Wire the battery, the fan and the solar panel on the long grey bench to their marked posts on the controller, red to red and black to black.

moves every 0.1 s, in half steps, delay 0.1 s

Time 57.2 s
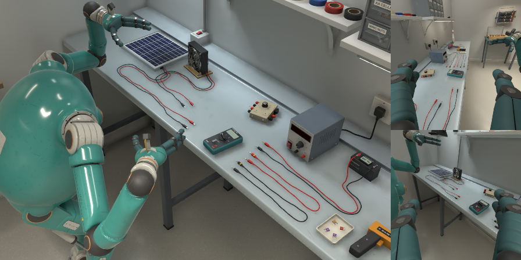C540 R469720512512518598598484491126t500425646i512574647m488574647e425775456 L440698636577514438437510423126t500575645i512426647m488426647e383759698

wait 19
R498492500e514502510 L498492500e488488507
R496476499500500498500e537498524 L497474497500500498500e466464514
R496460499e547484533 L495456497e453442515
R498450500500500498500e548470531 L496448499500500498500e452432510
R498446500e543462527 L498444500e457430508
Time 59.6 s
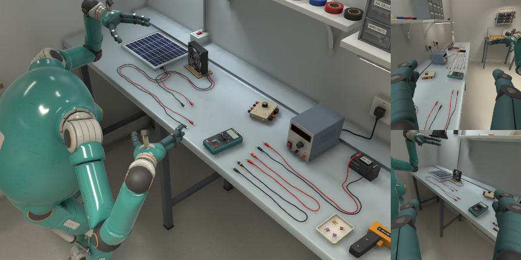C540 R468715511513517598598483490126t500425646i512574647m488574647e432773460 L439692635577513438437511423126t500575645i512426647m488426647e377752700

R500452500e533460525 L500452500500500500500e458438502
R502464500e522466526 L502466500e456452495
R504482501499500504500e513478530 L507488504500500502500e455470491
R505500503e509492523 L507506506499500504500e468488496
Re506500510 L505508503e485500500
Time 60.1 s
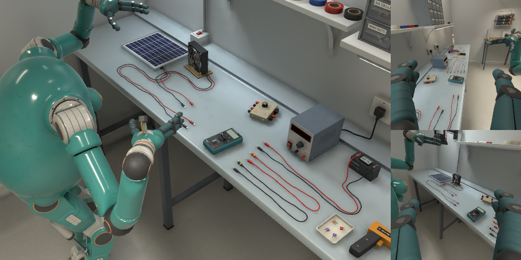C540 R468703511513517598598483490126t500425646i512574647m488574647e440764468 L439681635577513438437511423126t500575645i512426647m488426647e366736700

hold
hold
L498498500
hold
B501498501
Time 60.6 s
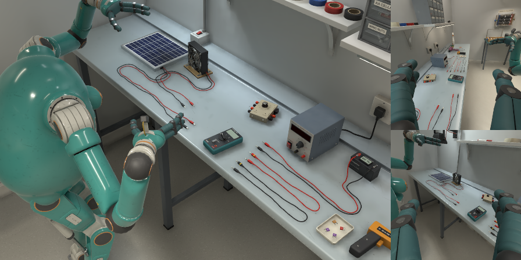C540 R469704512512517598598484490126t500425646i512574647m488574647e441764469 L440683636577514438437510423126t500575645i512426647m488426647e364736700

B502495502
R502500499 B502492502
B503490503
B504487504
B505485505
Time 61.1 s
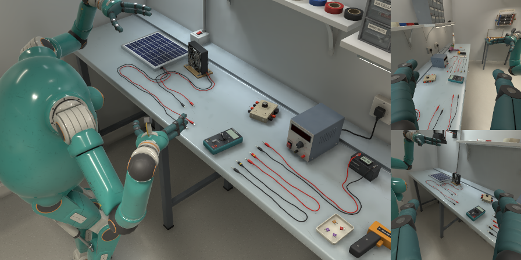C540 R472704510512517598598484491126t500425646i512574647m488574647e444764468 L442683634578514439437510423126t500575645i512426647m488426647e365736698

B506482506
B507480507
B507477507
B508475508
B509473509
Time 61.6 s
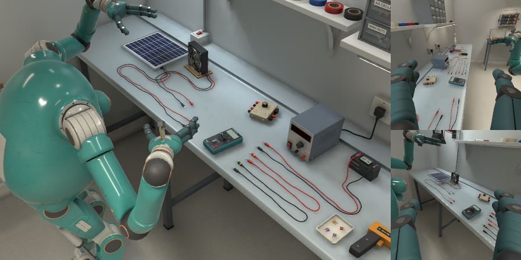C540 R481704506510517598598484493126t500425646i512574647m488574647e454764462 L448683629579514440439510421126t500575645i512426647m488426647e370736691

B510472509
B510470510
B511468510
B511466511
B511465511
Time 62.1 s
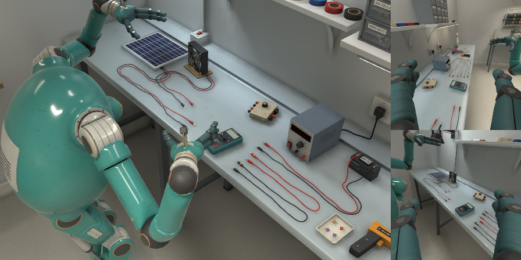C540 R496704499506517598599484497126t500425646i512574647m488574647e471764454 L458683621581514443442510419126t500575645i512426647m488426647e378736680

B512464512
B513463512
B513462512
B513461513
B513460513
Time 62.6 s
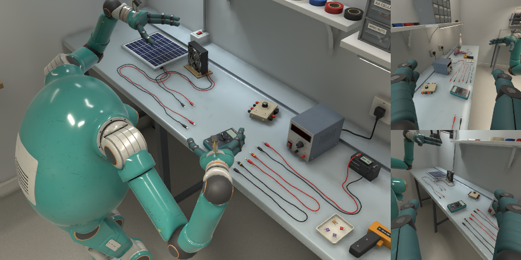C540 R515704491502517598599484501126t500425646i512574647m488574647e492764445 L472683611584514447446510417126t500575645i512426647m488426647e389736666

B513460513
B513461513
B513461513
B513461512
B513461512
